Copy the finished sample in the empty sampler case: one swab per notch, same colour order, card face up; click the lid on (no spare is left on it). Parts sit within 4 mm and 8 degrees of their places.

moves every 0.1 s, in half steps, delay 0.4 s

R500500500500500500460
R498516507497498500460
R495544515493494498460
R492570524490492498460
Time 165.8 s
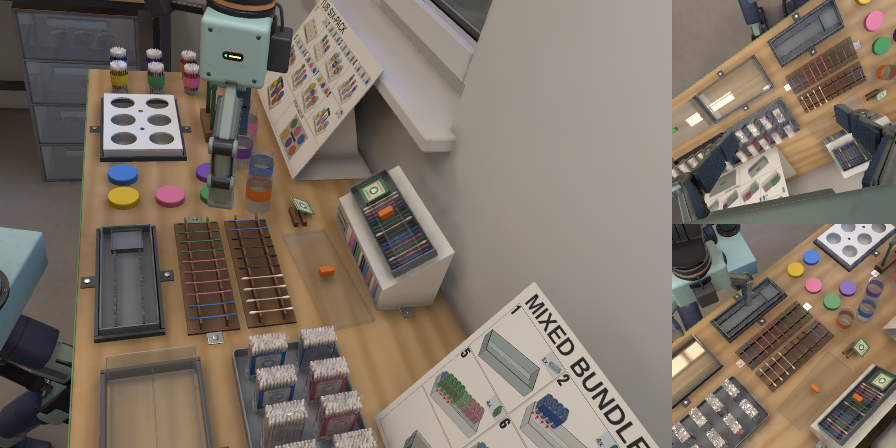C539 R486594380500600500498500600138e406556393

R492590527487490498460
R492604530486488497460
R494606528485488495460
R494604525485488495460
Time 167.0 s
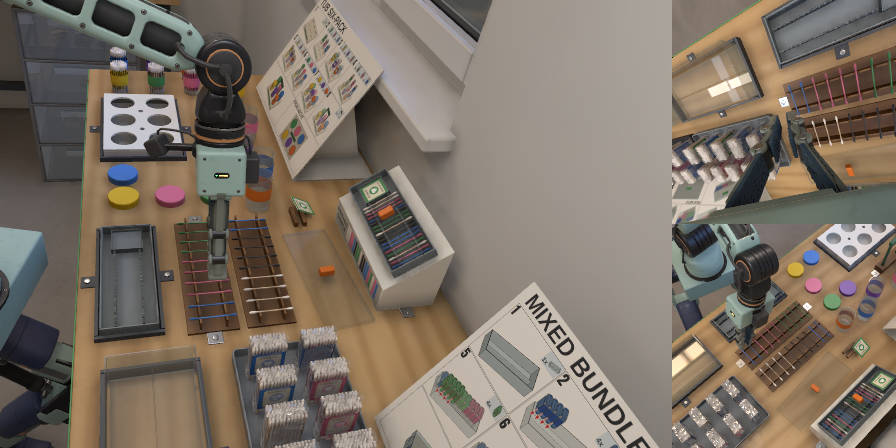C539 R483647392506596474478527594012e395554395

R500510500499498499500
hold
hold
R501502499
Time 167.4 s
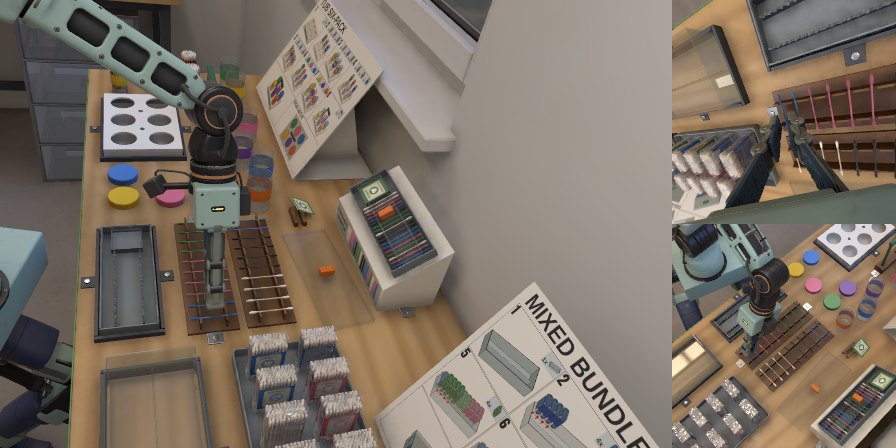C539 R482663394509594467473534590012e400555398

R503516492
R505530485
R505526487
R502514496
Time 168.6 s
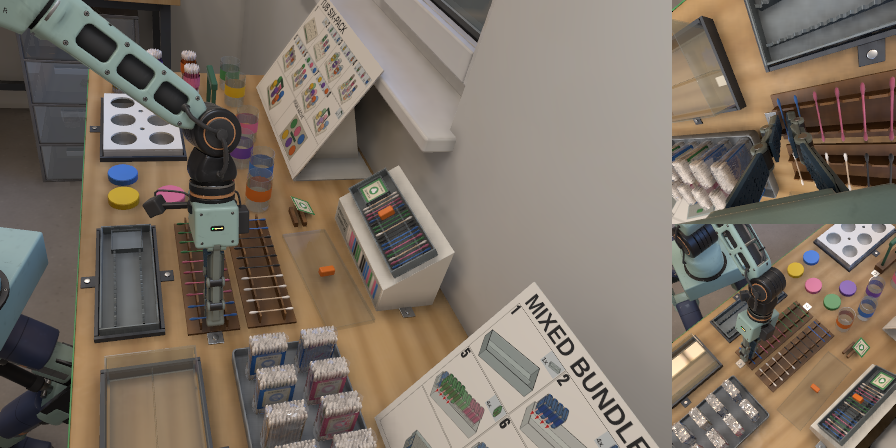C539 R483669391510594467472535590011e403556399

hold
hold
hold
Re498500510
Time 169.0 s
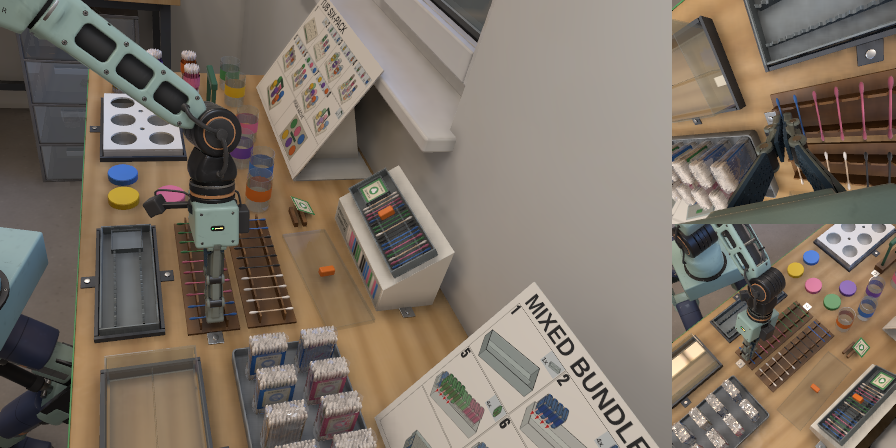C539 R483669391510594468472534590001e403556398

hold
Re497500514
hold
Re497502514
hold
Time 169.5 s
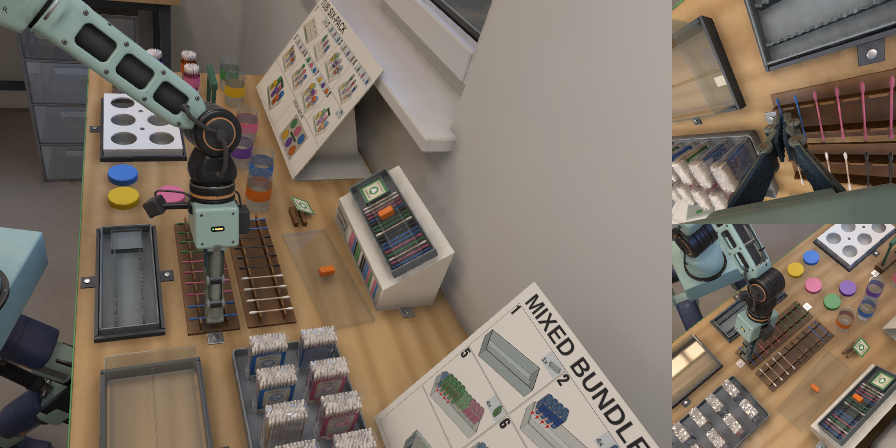C539 R483669391510594468472534590000e403556399

Re497502517
hold
Re497502520
R500492497
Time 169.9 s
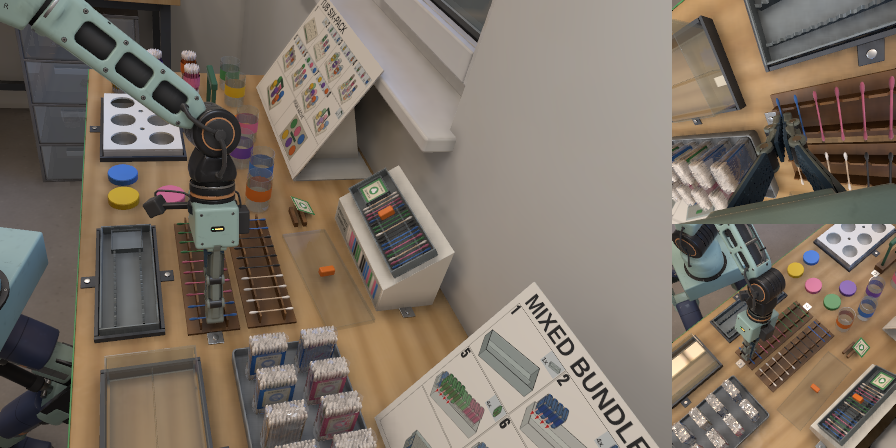C539 R483669391510594468472534590000e403556402

R500476500
R493470498497500500500
R482474501493500498500
R460484502487500495500
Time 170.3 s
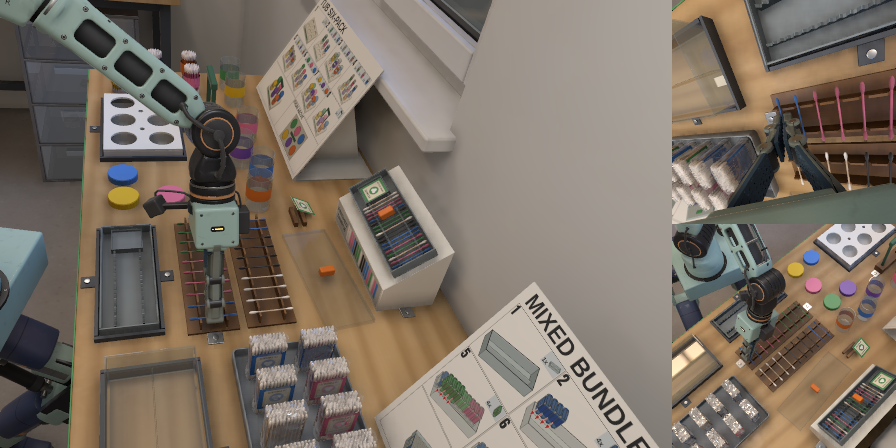C539 R483669391510594468472534590000e402556405

R439494503485502495500
R422498502482502495500
R415502501482500495500
R415504501483500497500
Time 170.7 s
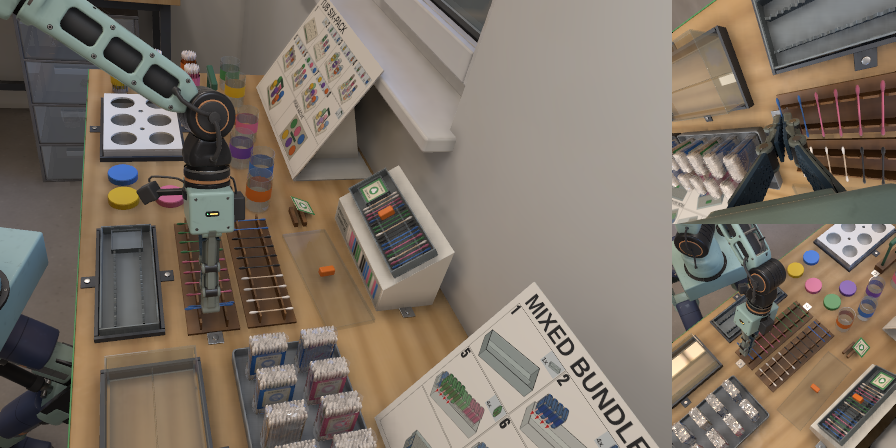C539 R480663391512593464473537589000e398555402

R421508501483502497500
R436510500484502498500
R456514500486502500500
R477512499492502500500
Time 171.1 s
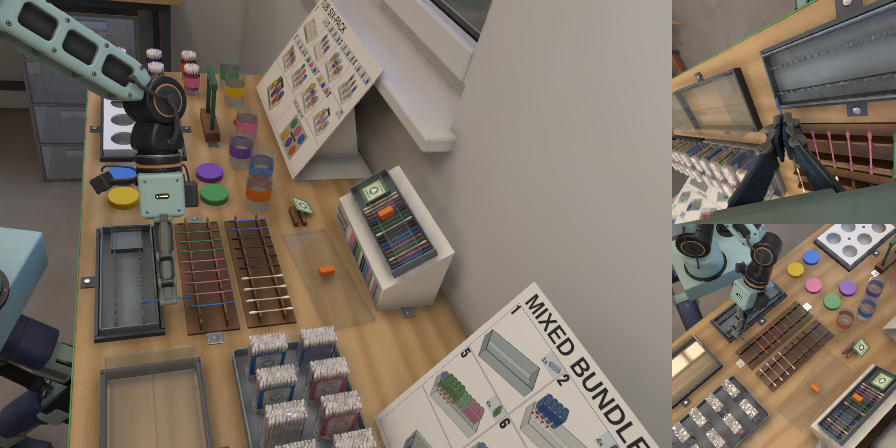C539 R463663392516586452475550583000e389554390

R493506501
hold
hold
R502502496
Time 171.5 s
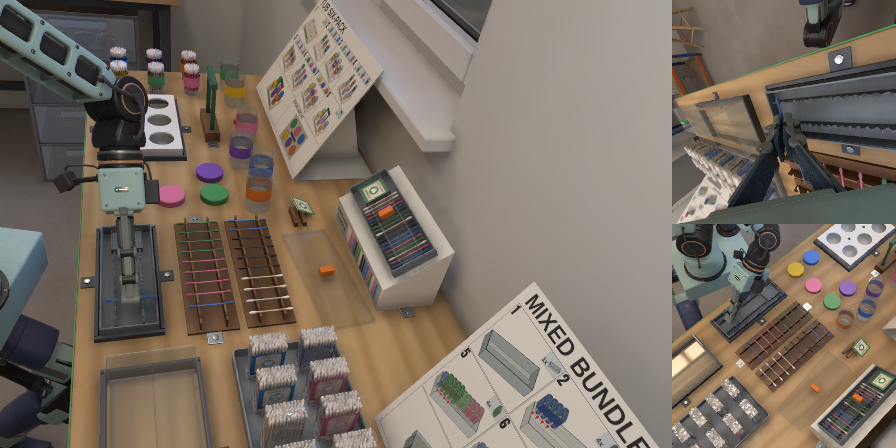C539 R451665392518580443477560577000e386554386

R509510478
R517516462
R513516471500498500500
R505514487500498500510
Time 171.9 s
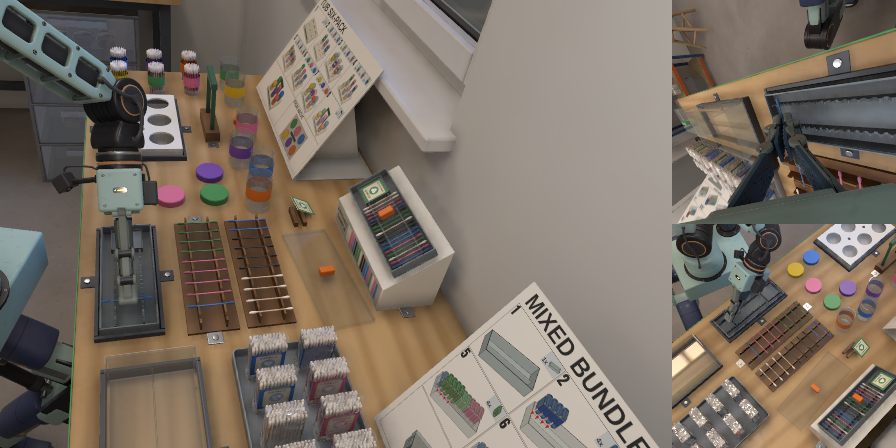C539 R451665392518580443477560577000e387554387

hold
R500500500
R500486500
R500474500e492502472
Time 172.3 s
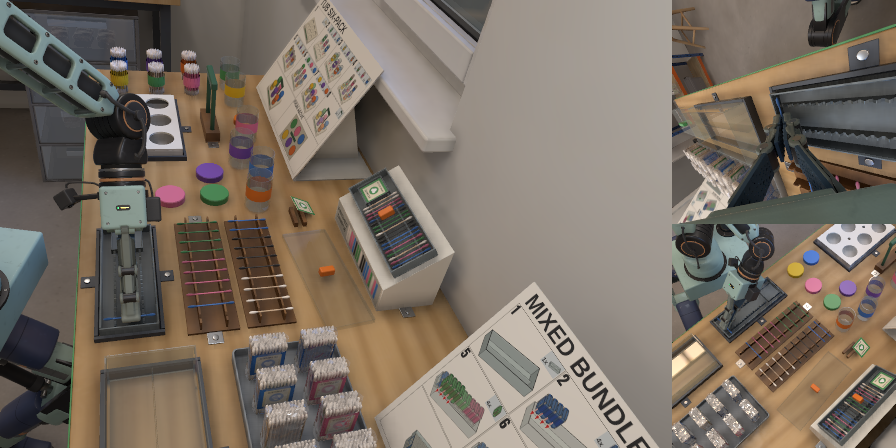C539 R453669386518580443476560577000e387554388

R500480500500500500493e498502474
Re506502489
R500500500
R501496501500500500504e506500492
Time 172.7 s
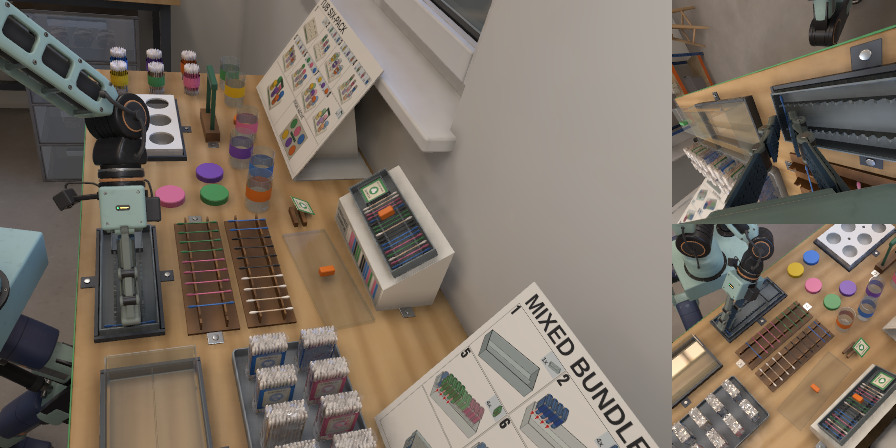C539 R453667386518580443476560576016e387554387

R510484507504500502500e500502486
R525476518511500503500
R540482531515500505500
R554492542515500505500
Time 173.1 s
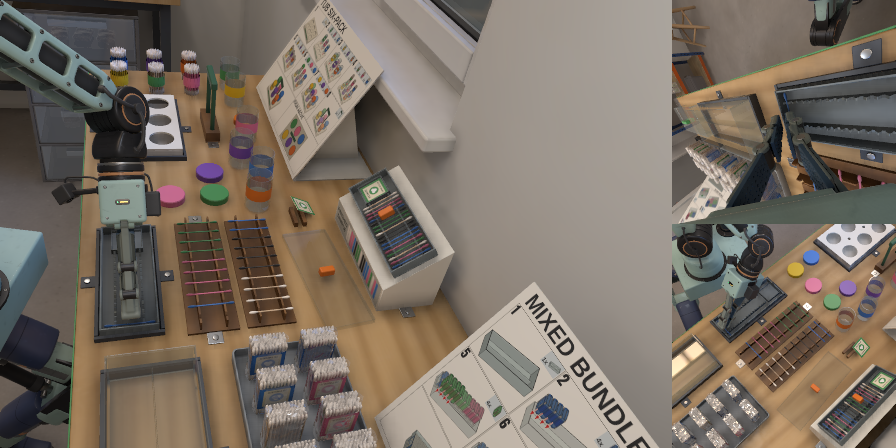C539 R453665386518580443476560576008e387554383

R565498551515500505500
R568500551517500506500
R565504548518500505500
R557510542517500503500
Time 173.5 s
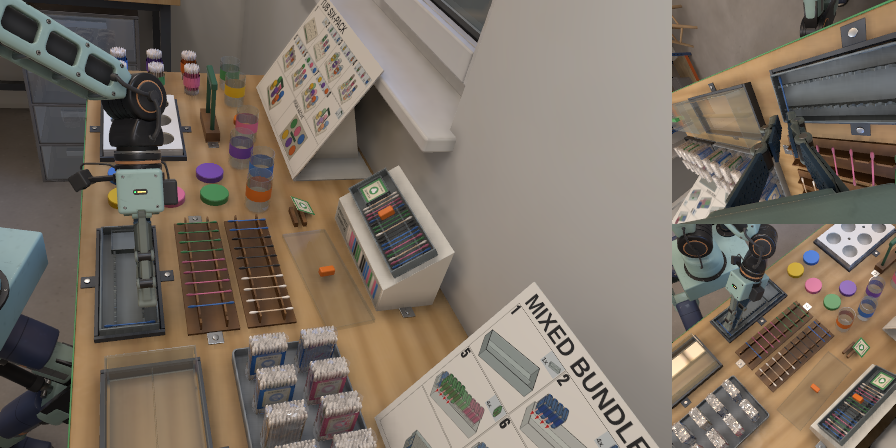C539 R460661391515585450475552582012e387554383

R539516529514500503500
R524518516513498502500
R510512507
hold
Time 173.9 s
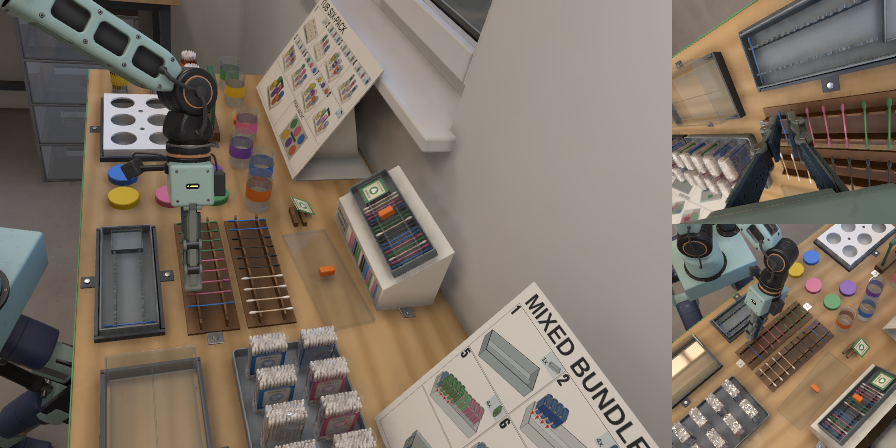C539 R474662402511591461473541587012e394554400

hold
hold
R502510493
R505520487
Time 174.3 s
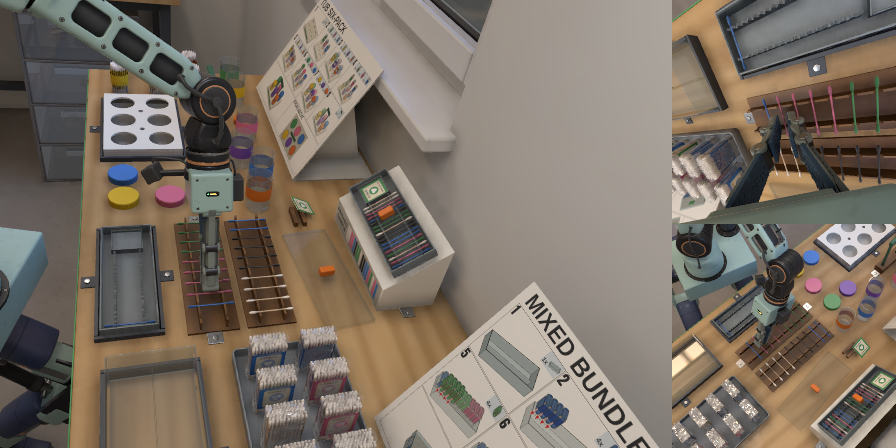C539 R479665405510594467472534590012e398556407

R503520489
R502514496
hold
hold
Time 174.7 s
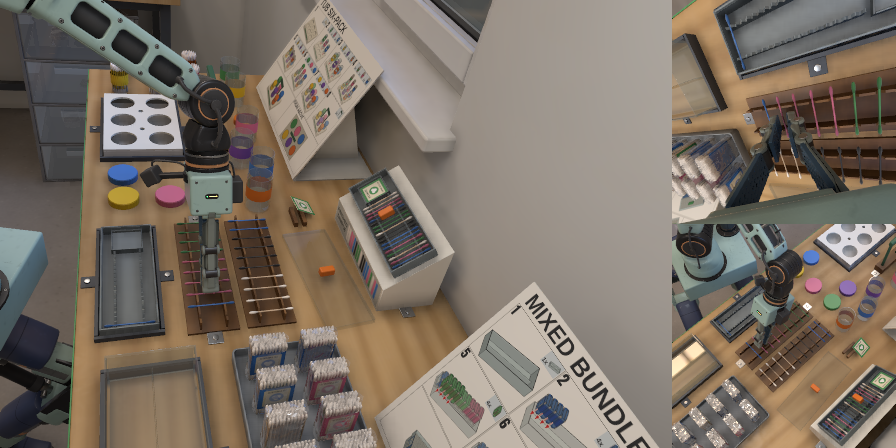C539 R479666404510594468472534590012e398556407

R500500500500500500488
R500500500
hold
hold
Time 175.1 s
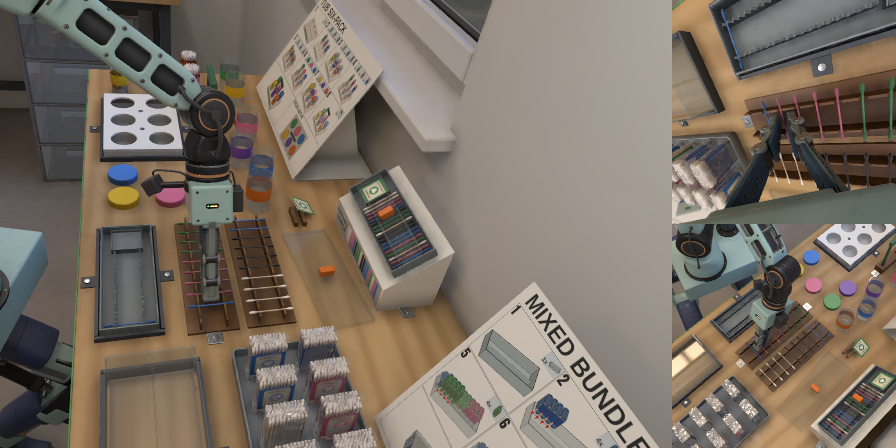C539 R479669403510594468472534590012e400556409

hold
hold
R500498500
R500484500
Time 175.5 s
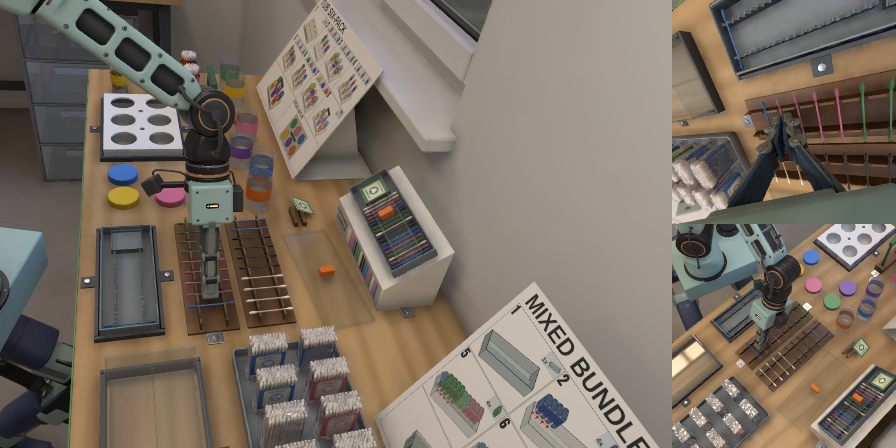C539 R479669403510594467472534590001e400556409

R499470499
R485470493
R469478485
R443488472
R419496458
R409504454
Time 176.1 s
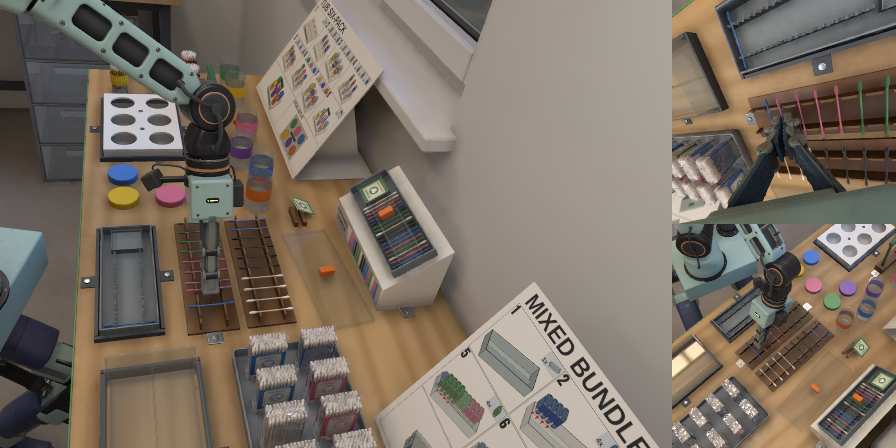C539 R479665403510594468472534590000e398556406

R412510457e455514389
R432518466e468514423
R460522478e484508466
R480514491
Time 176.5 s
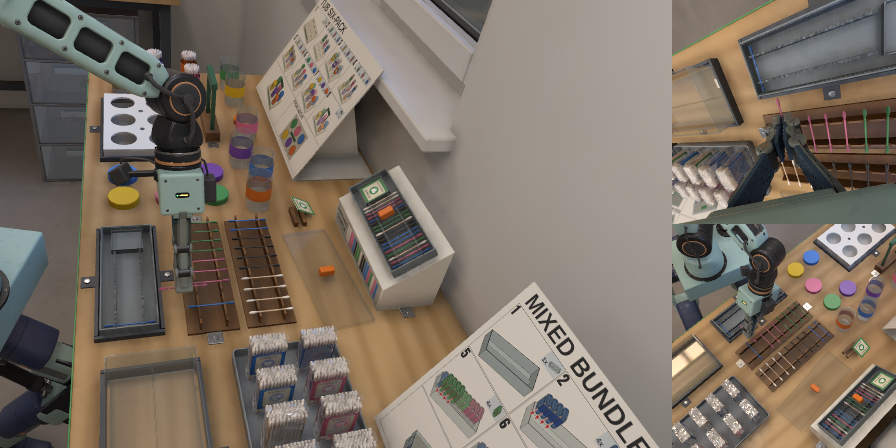C539 R467662397511594468472534590000e389554388

hold
hold
R500500500
R500502497
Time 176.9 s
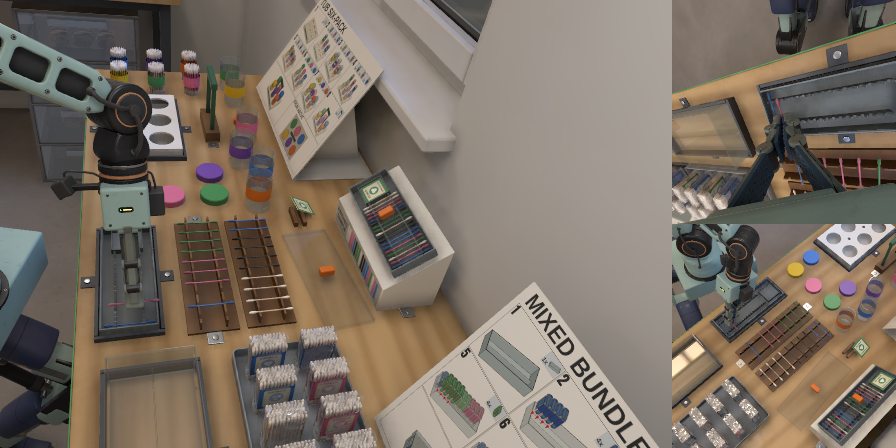C539 R453666390511594468472534590000e381557370

R502506490
R503512483
R503514486
R503512492500500500510
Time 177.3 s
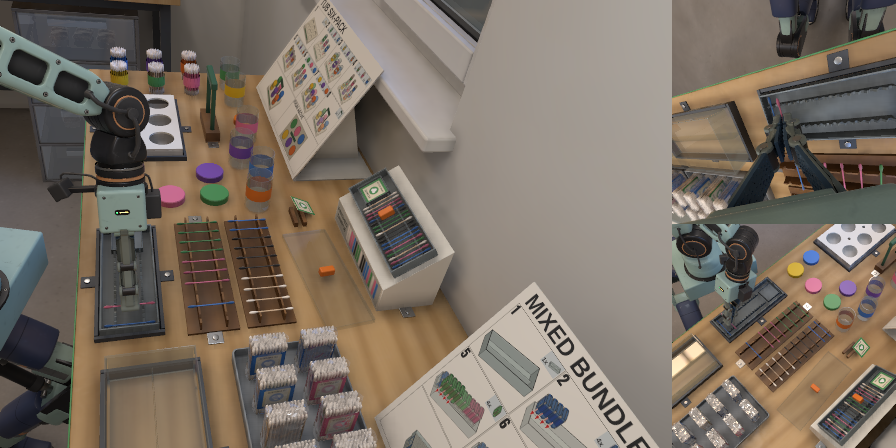C539 R452666390510594467472534590000e381557370

hold
R500500500500500500503
R500486500
R503472500500500500496
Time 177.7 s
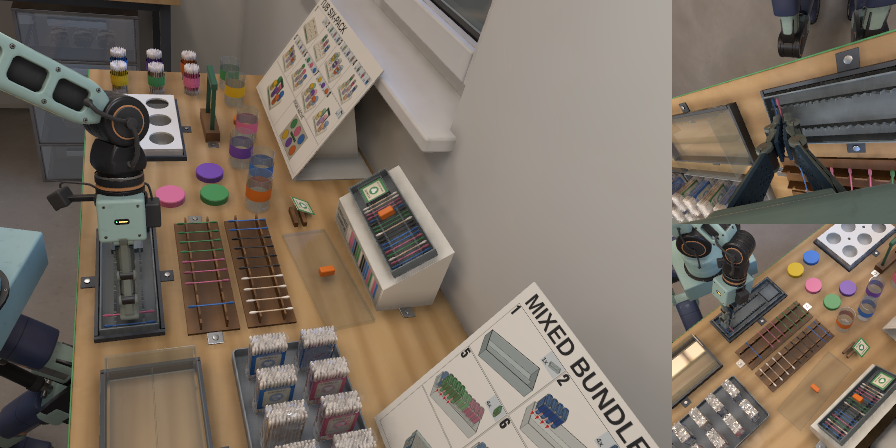C539 R452668387510594468472534590000e381556371

R511464503
R525466506
R548478513
R567492519
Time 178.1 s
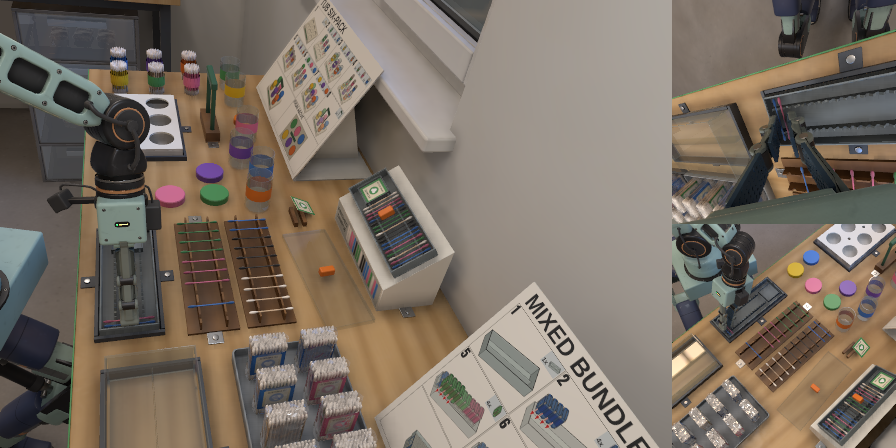C539 R452669387510594467472534590013e381557371

R581498522
R586500523
R589500523
R590500522
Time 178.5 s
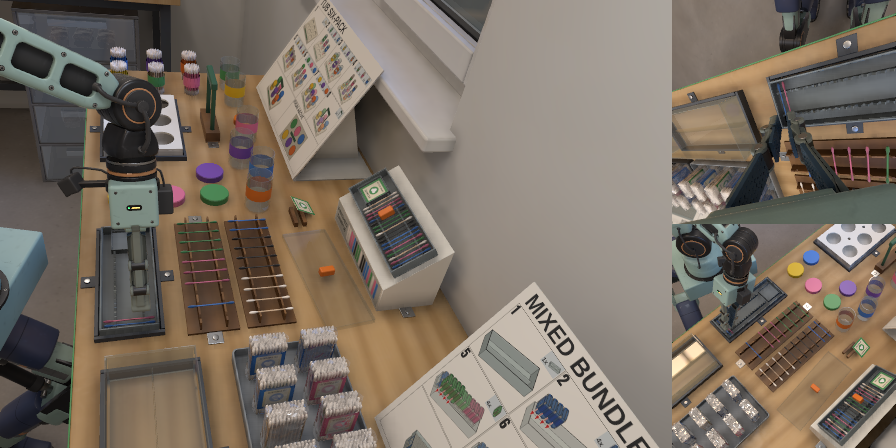C539 R458661388510594468472534590012e383556373

R590500522500500497500
R589500523e560530589
R583504523e560532575
R573510519
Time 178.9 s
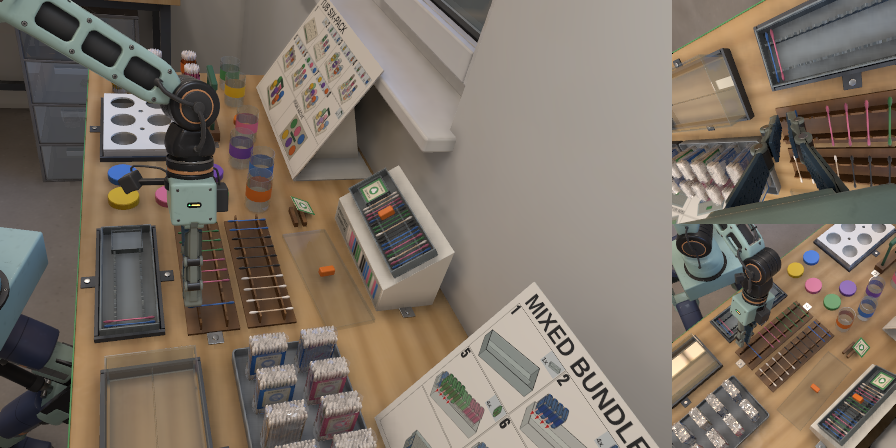C539 R477661393509594467472534590012e395554398

R555518514
R534520509
R515512505
hold
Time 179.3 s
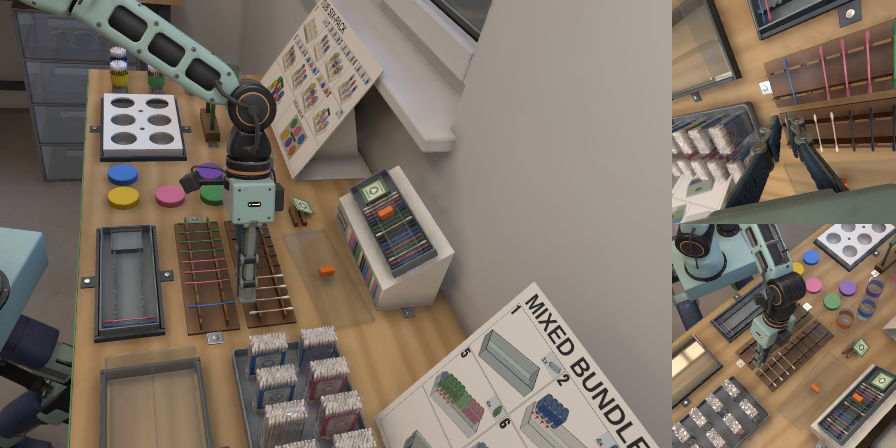C539 R496661398509594467472534590012e409561418

R500500500
hold
R500502497
R502512493
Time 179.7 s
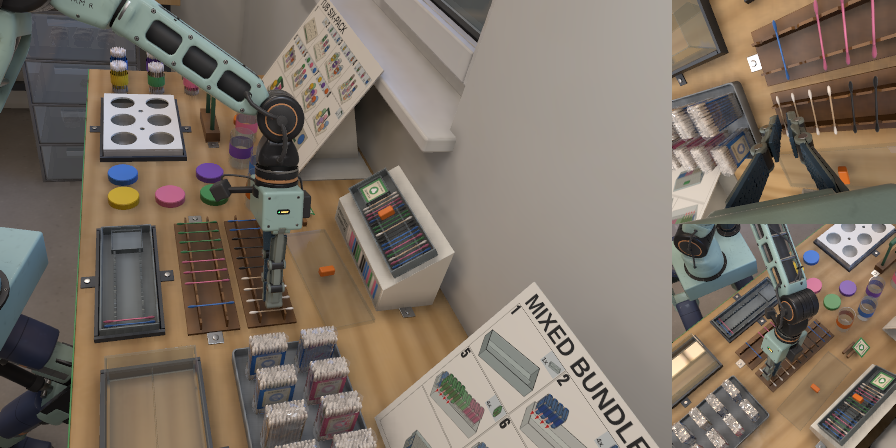C539 R504665400509594467472534590012e417565424

R503522489
R502520490
R500512494
hold
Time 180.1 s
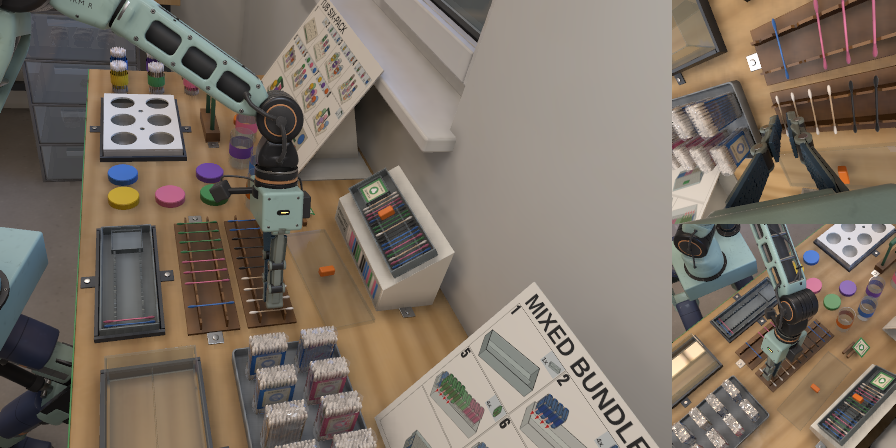C539 R505665400510594467472534590012e416565424

hold
R500500500500500500488
hold
hold
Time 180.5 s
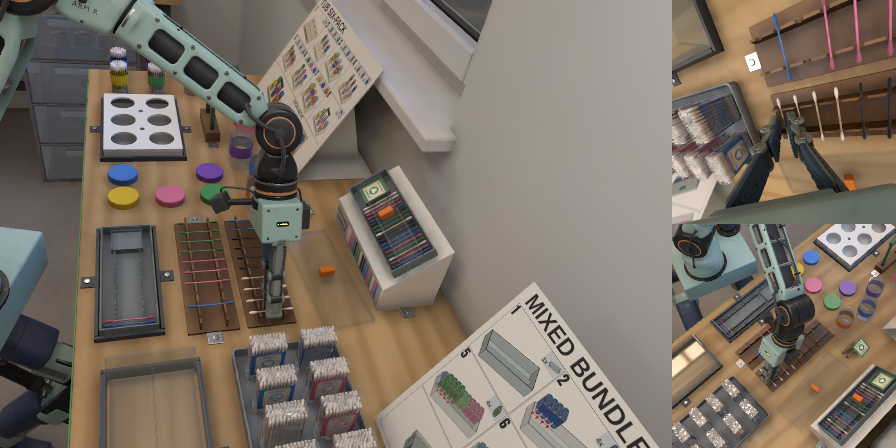C539 R505669398510594468472534590012e418566424

hold
hold
hold
R500498500
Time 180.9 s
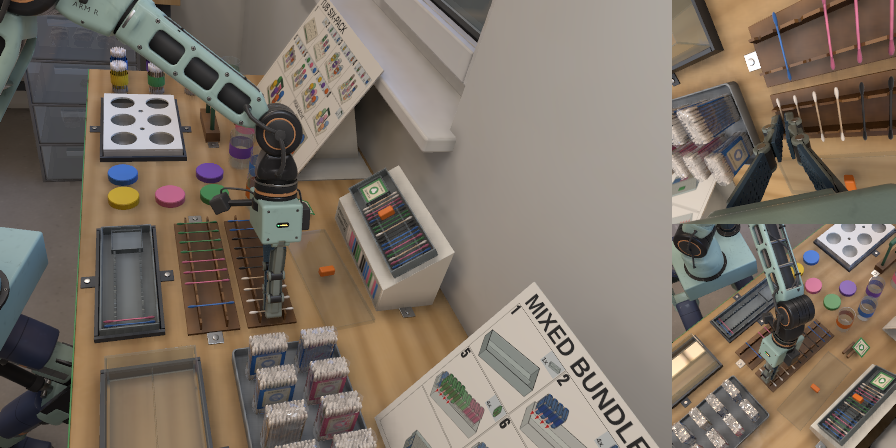C539 R505669398510594468472534590001e418566424

R500484500
R499470499
R487470498
R473478498
R451488494
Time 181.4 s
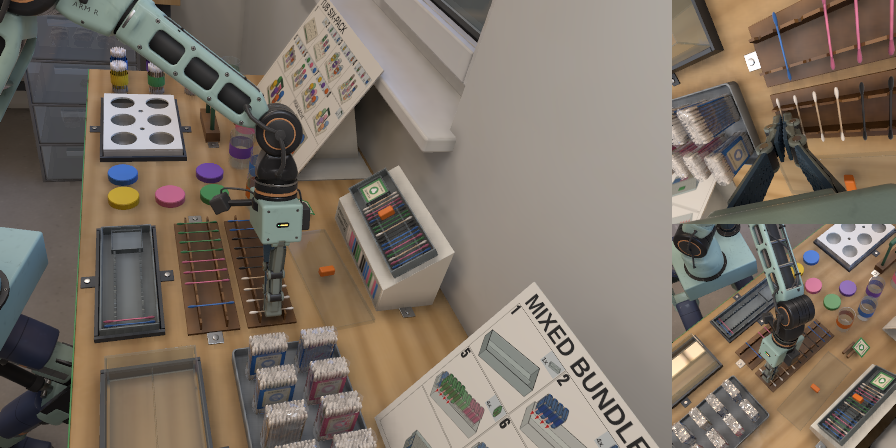C539 R505669398510594467472534590000e418566424

R431494491
R417498488
R411500488
R408500488
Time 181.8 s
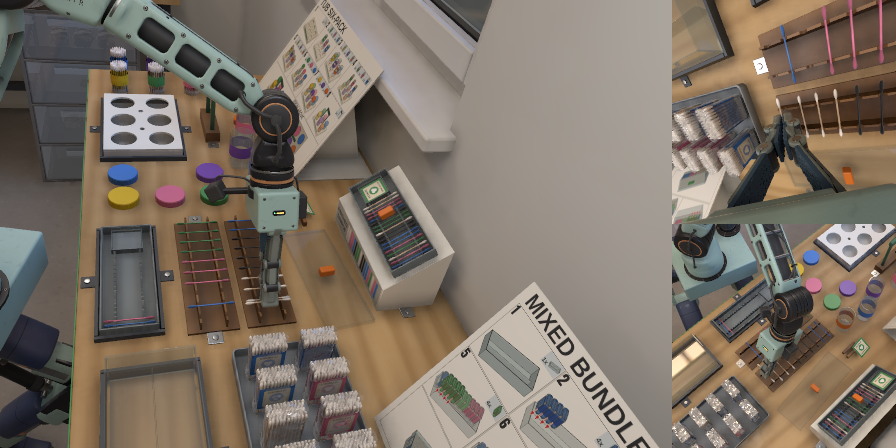C539 R502663398510594468472534590000e414563421

R406500488
R406500488
R408502488e458506377
R414504488
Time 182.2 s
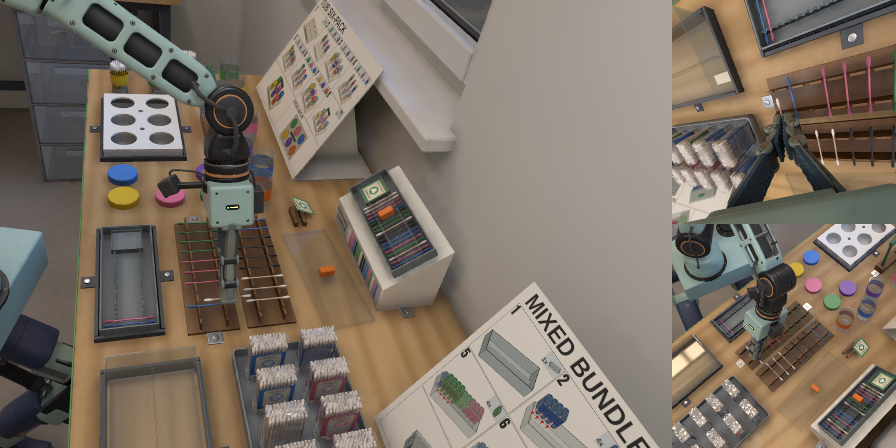C539 R488662396511594468472534590000e400556408

R424510490
R442516491
R465518495
R482512498
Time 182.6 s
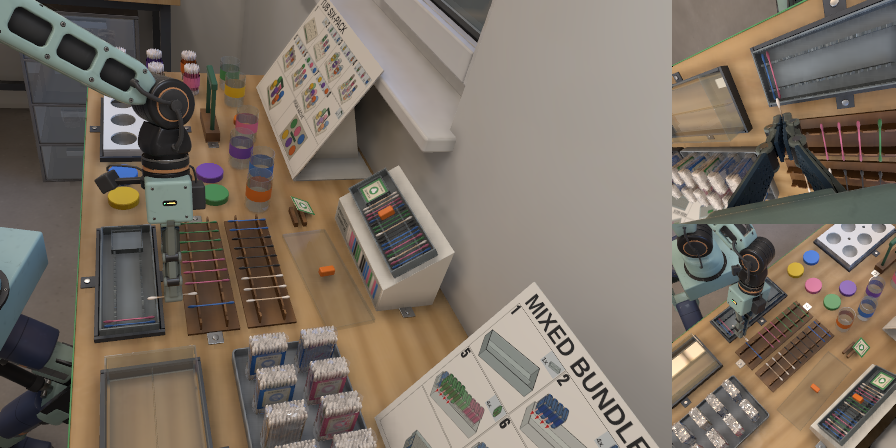C539 R465662393511594468472534590000e388554381

hold
hold
hold
R503506492
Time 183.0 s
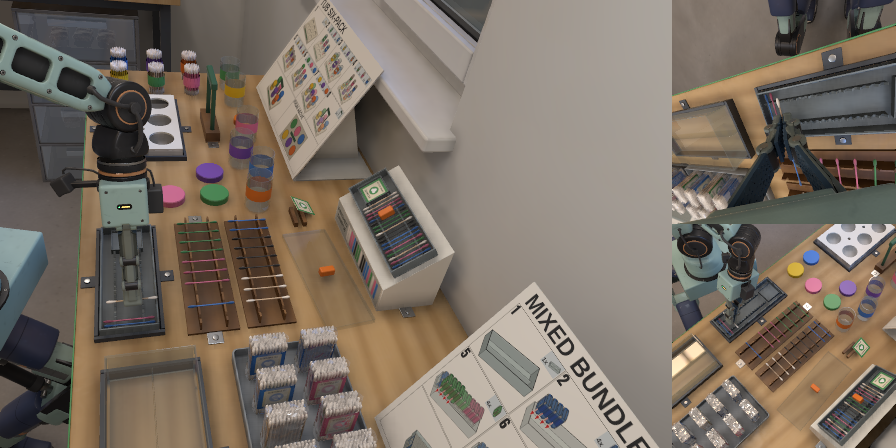C539 R452666392511594467472534590000e383557369

R507514485
R505516487
R502512493500500500510
hold
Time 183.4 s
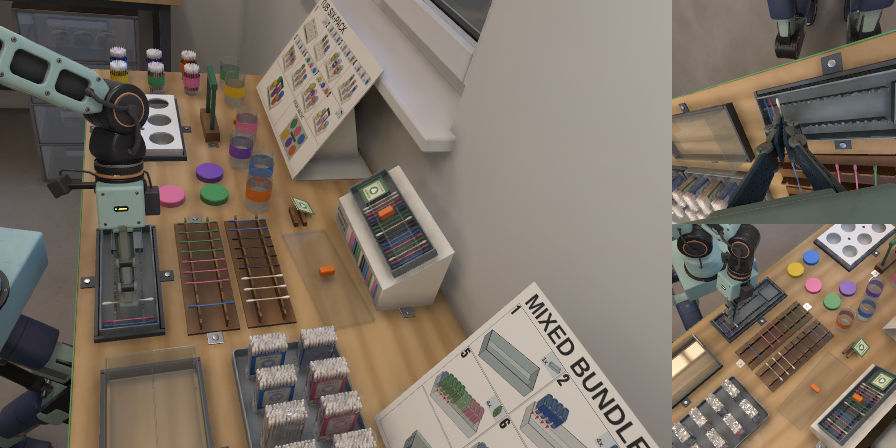C539 R451666391510594467472534590000e383557369

R500500500500500500506
R500486500
R501474501e495508472
R500480500e505510462
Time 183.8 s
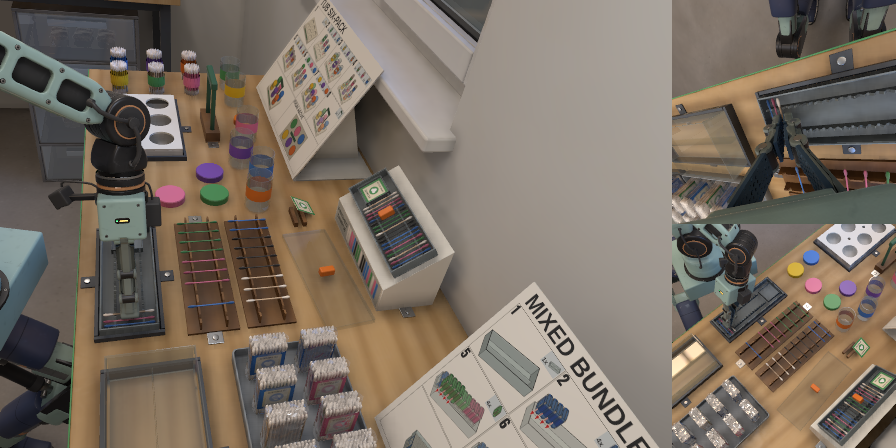C539 R452669389510594467473534590008e383557370

R500494500e517512462
Re525512462
Re528516460
Re529518455
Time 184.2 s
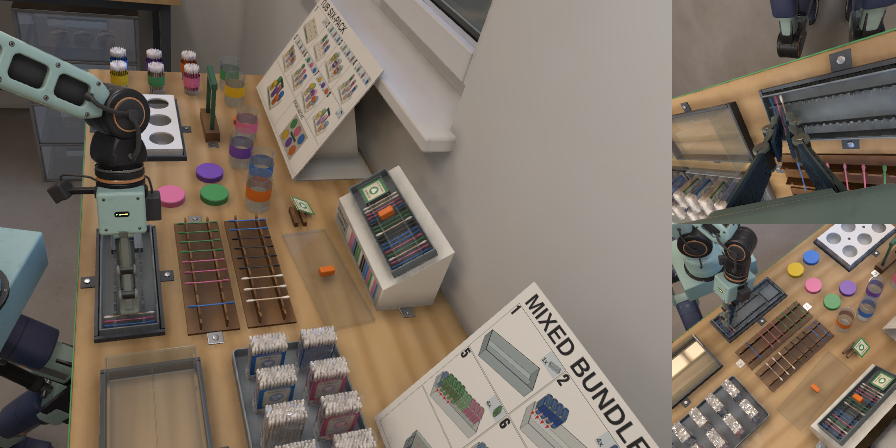C539 R452666389510594468473534590007e382557368

Re532522453
Re535526453
Re538530453
R500496503500500500505e536528460
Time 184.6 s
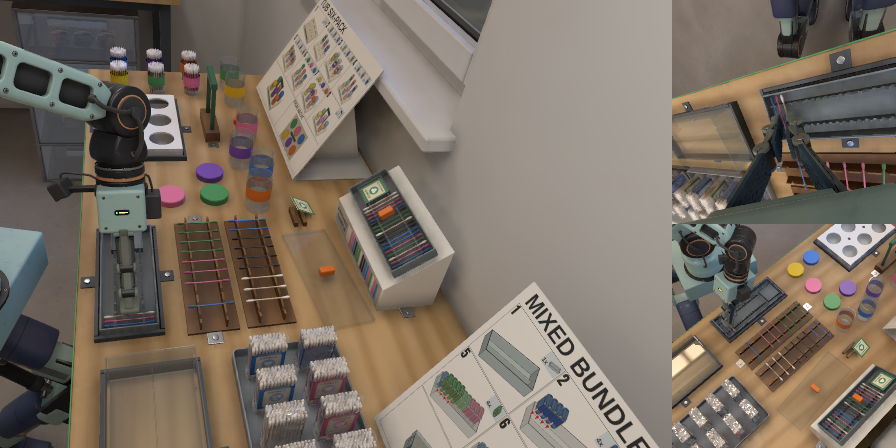C539 R452665389510594467472534590007e387560359

R505484511e526514484
R513474526e518494513
R521480549e524476549
R529492566e532466577
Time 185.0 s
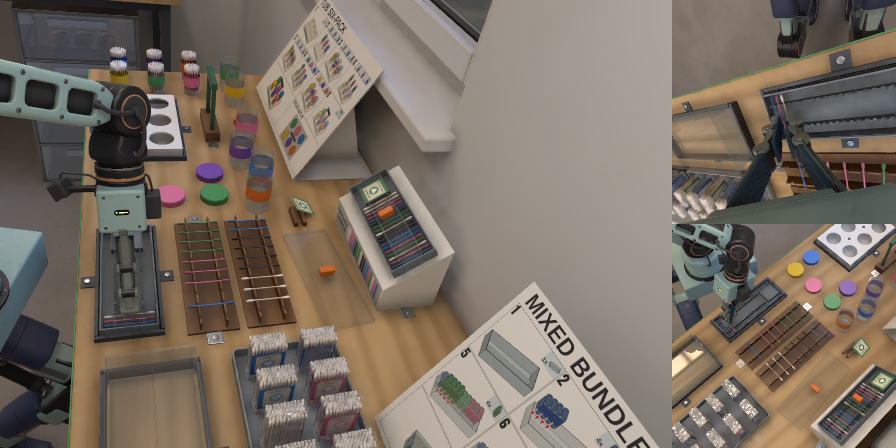C539 R452665389510594468472534590007e395566348

R538498577e537468591
R539500582e540474592
R538500580e536480587
R536500576e535490577
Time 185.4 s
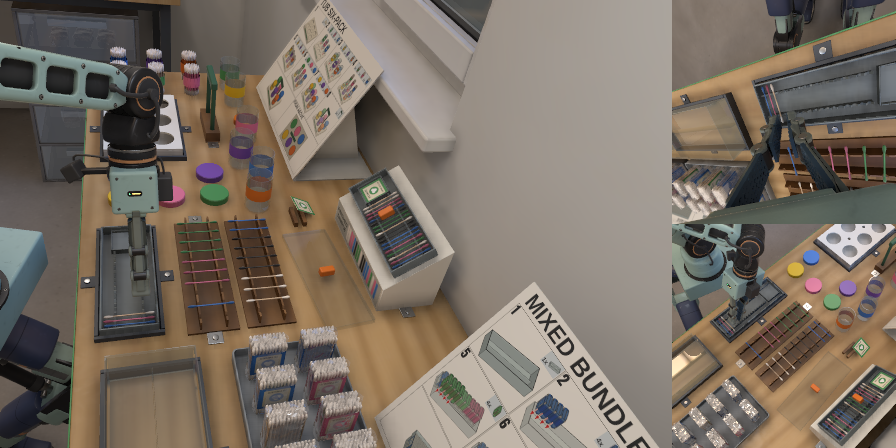C539 R456661397510594467473534590012e400566350

R535504574501498499500e560510548
R534510570e583526523
R527518554
R516522537
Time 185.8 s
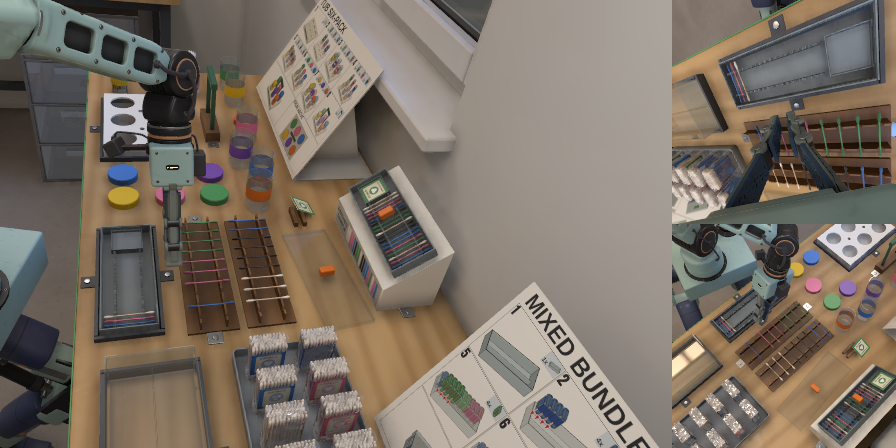C539 R464661414510594467473535590012e409559371

R507516519
R503506506
hold
hold
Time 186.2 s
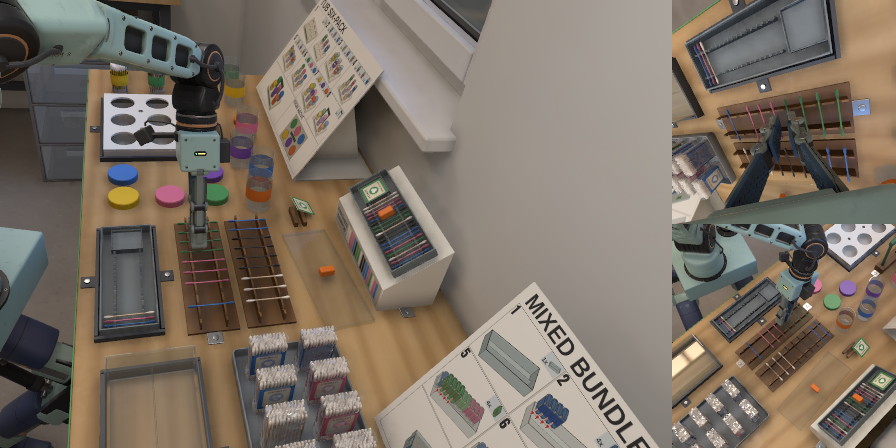C539 R471664427510594467472535590012e424563379

R503510494
R506518489
R506518492
R502512496
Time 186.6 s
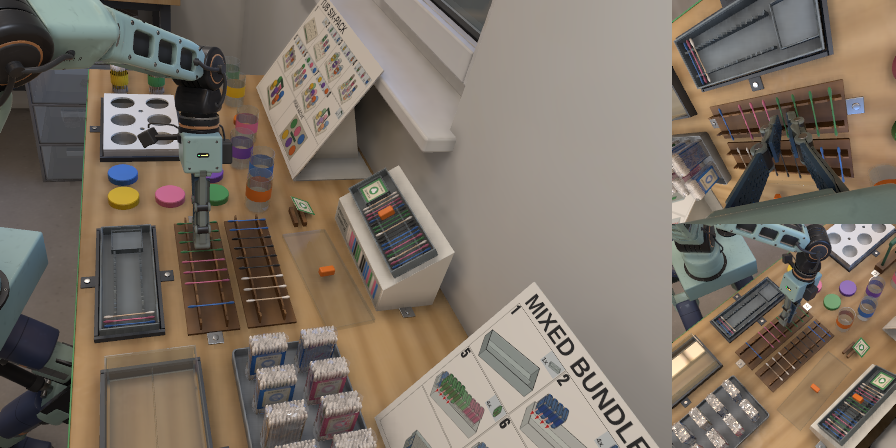C539 R472665429510594467472534590012e427565381

hold
hold
R500500500500500500488
hold
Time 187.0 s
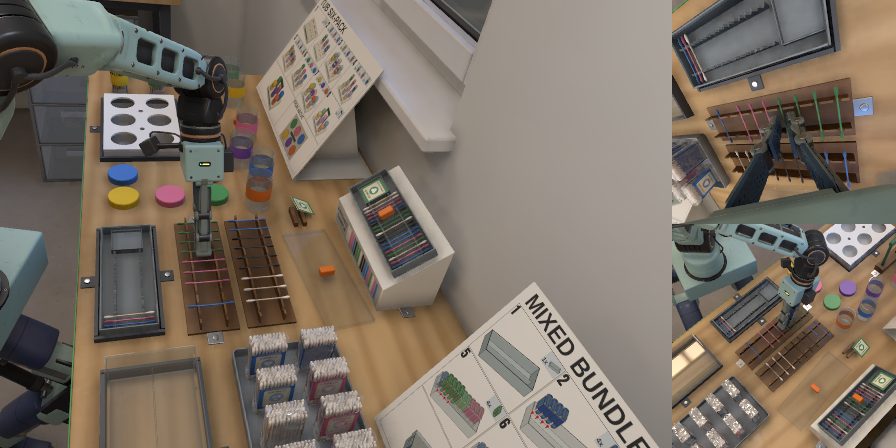C539 R473668427510594467472534590012e428565380

hold
hold
hold
hold
R500496500
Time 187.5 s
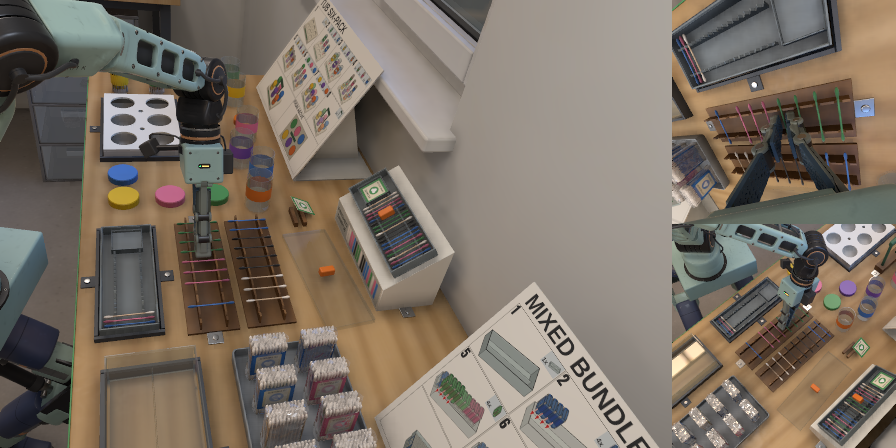C539 R472669427510594467472534590005e428565380

R500484500
R499472499
R495470491
R488478481
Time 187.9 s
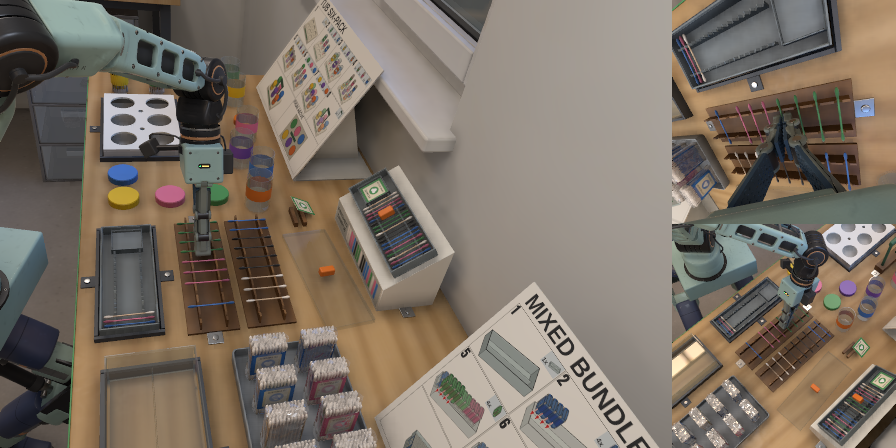C539 R472669427510594467472534590000e428565380

R477486461
R465494445
R458498435e433486462
R456500431e449500441
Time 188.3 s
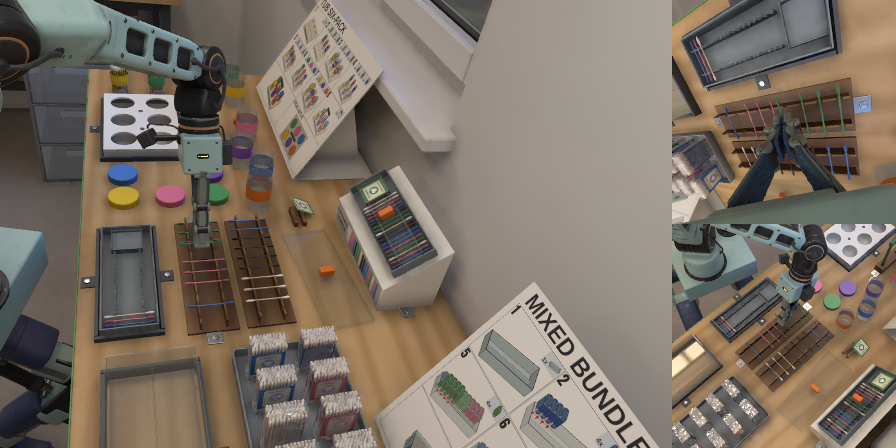C539 R472663426511594468472534590000e424564379

R455500427e464512421
R455500427e470522413
R458504432e471528420
R462512440e473528431
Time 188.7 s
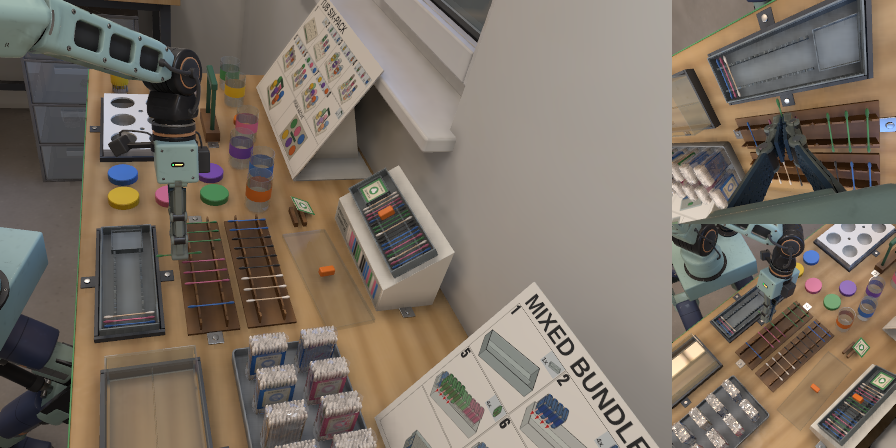C539 R464662414511594468472534590000e411560373

R471518455e483518456
R482520473e491510479
R492514488
hold
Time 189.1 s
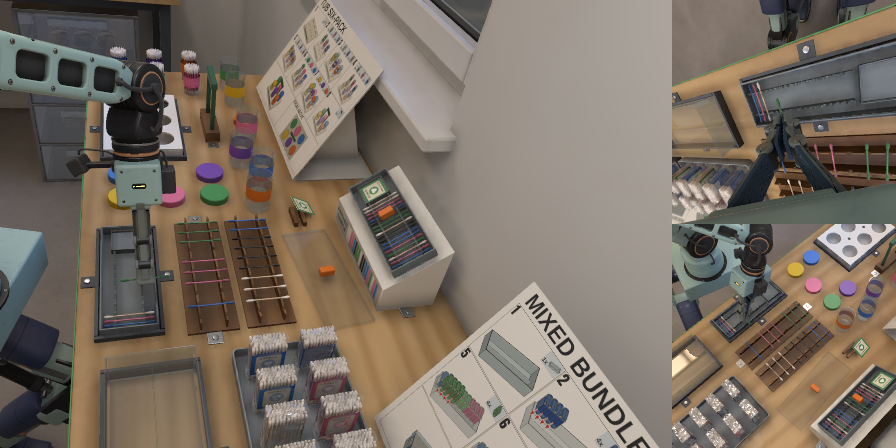C539 R454663399511594468472534590000e403564354

hold
hold
R503506492
R505514485
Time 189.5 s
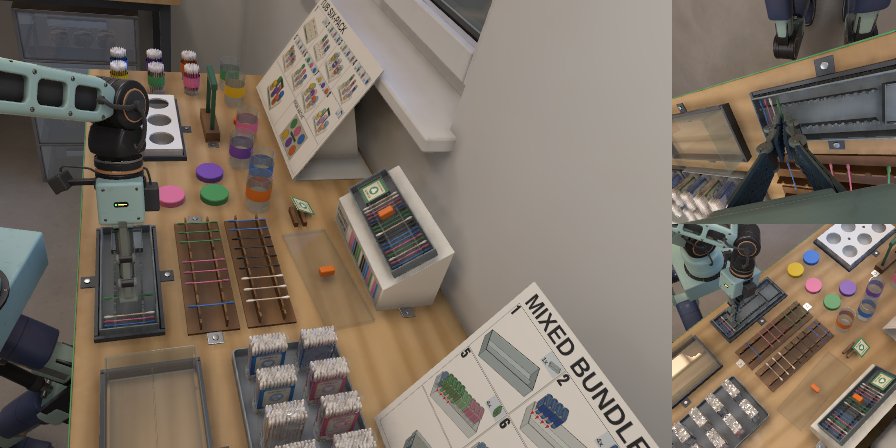C539 R450666394510594467472534590000e400567348

R505514487
R503512494500500500510
hold
R500500500500500500506
R500486500
